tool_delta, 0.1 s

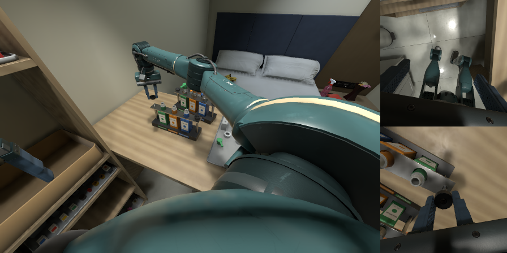R -196 354 580, -1 100 0, -96 -1 -28, 29. L -295 215 55, 0 100 0, 71 0 71, 110. Base. Head -45 45. Camera 546, 0 71 71, 100 0 0

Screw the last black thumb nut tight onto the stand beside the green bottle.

R496501518500502500495 L500500500 B500500500 E501500
